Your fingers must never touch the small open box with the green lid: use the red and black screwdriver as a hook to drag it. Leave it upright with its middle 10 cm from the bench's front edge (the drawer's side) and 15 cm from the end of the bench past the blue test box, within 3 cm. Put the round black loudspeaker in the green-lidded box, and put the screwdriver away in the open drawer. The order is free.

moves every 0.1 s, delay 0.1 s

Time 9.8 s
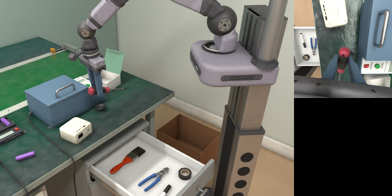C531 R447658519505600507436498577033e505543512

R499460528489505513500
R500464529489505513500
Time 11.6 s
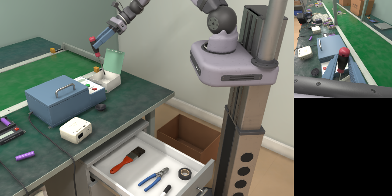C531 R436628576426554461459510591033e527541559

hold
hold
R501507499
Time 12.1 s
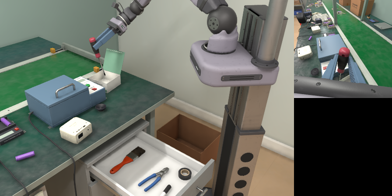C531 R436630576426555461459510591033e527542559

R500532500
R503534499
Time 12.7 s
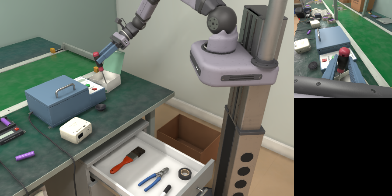C531 R440647575426554461459510591033e524552564

R525500493499499500500
R529499491499497499500
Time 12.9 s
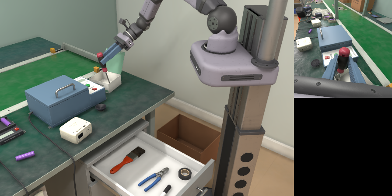C531 R445647574426554461460510591033e526550564

R533499491500497499500
R535499489500497500500
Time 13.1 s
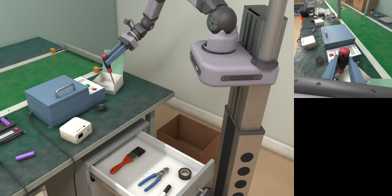C531 R449647572426554460458510590033e529547565

R535500488499497500500
R533500487499497500500
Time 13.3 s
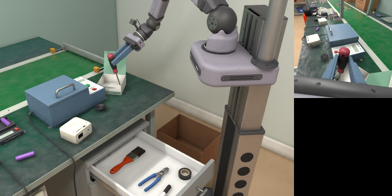C531 R459647569427554458456510589033e532545565

R533499486500497500500
R534499484500497500500
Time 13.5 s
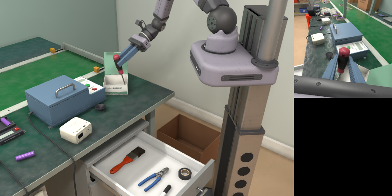C531 R466647567428554457455510589033e535543566

R536499483499497499500
R536499483499497500500
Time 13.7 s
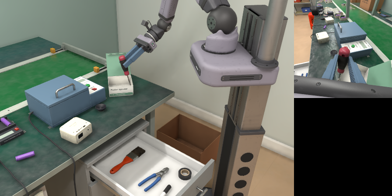C531 R473647563429554456453510588033e538540566

R536499482500497500500
R536500482500497500500
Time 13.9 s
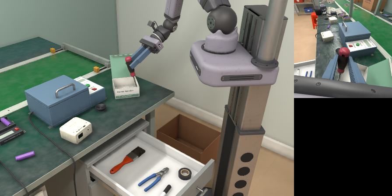C531 R479647560429554455452510587033e542538567

R535500482
R533500483499498499500
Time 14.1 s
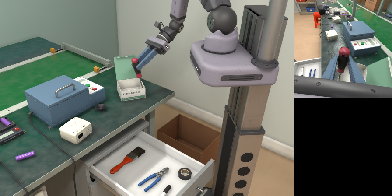C531 R487647557430554454450510586033e545536567

R529500485499497499500
R522499488
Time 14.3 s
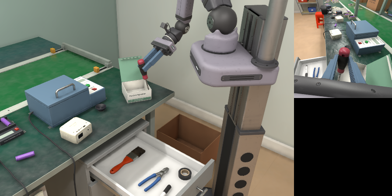C531 R495647552431555452449510585033e549535568

R515499491
R508500496500499500500
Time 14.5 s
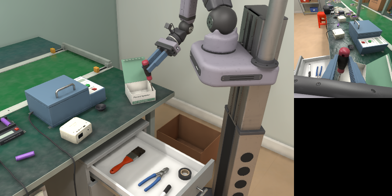C531 R499647550432554451448510585033e552534568

hold
R500500500
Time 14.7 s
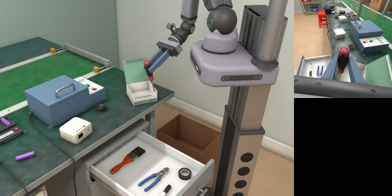C531 R501647549432554451447510584033e553534568

hold
R498499500
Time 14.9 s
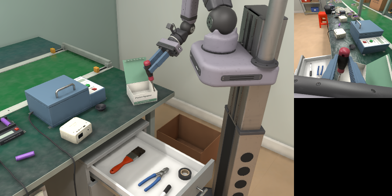C531 R501647549432555451447510584033e553534568

R492497499502499498500
R485494498505499496500
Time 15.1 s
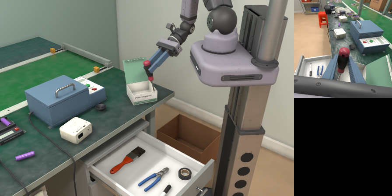C531 R501647549432555451447510584033e553534568

R481487494508498494500
R482478489509498492500
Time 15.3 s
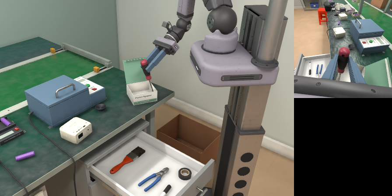C531 R497645548435560453447508584033e550531565

R483470485511497490500
R483467480512495489500
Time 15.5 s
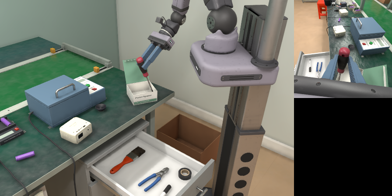C531 R493640546440567456446506584033e548524556

R484482472508491489500
R486502465503489488500
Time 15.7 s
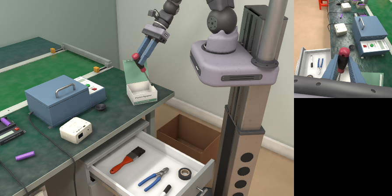C531 R489634541449576460442504581033e548515542

R487517462499487488500
R489523461498486488500
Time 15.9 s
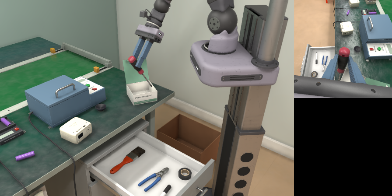C531 R486636533460581457436509576033e545514536

R492526459499486488500
R495528459500487488500
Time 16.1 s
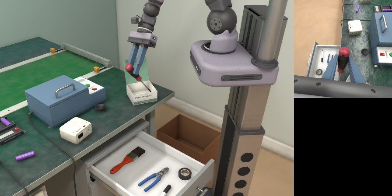C531 R484641524473583452429516568033e538517535

R498530459502487488500
R500531461503487488500
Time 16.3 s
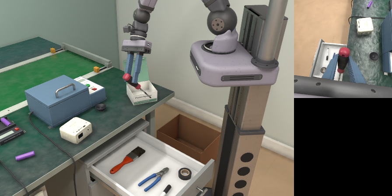C531 R483648515485585450424523561033e530521533

R503533462505488488500
R505534462506488489500
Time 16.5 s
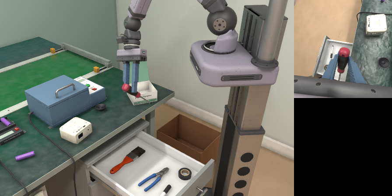C531 R483655506499587452421529554033e522525529

R507536463508488489500
R508538466510489490500
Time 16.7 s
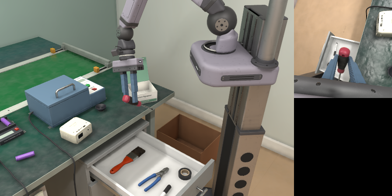C531 R484662498510589457419533548033e515531524

R510540469511490491500
R511542472512491492500
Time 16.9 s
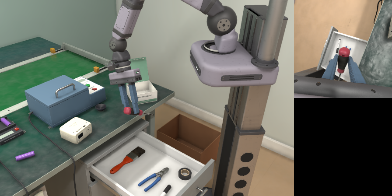C531 R486671491521591465418536544033e508537516

R512544476514492494500
R512546480516494496500
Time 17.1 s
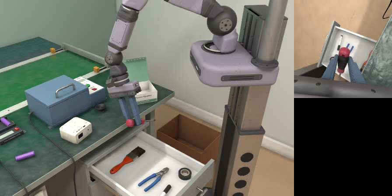C531 R488680485528593475417537542033e504545507

R511548485517496498500
R509550491517497499500
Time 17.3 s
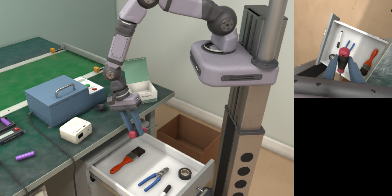C531 R491691481532594488416534542033e501553498

R506552498517499502500
R504553502518501505500
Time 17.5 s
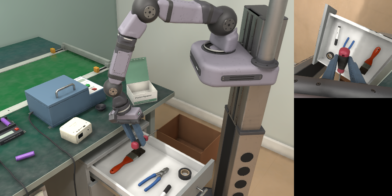C531 R492699480533594498415530544033e500563490

R501553505516503508500
R498552507515505509500
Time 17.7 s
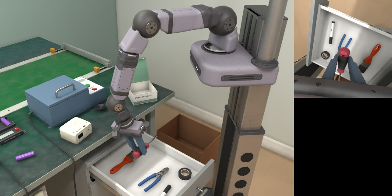C531 R493713480529595513415519548033e501574483

R495553511513506511500
R492551515511507512500
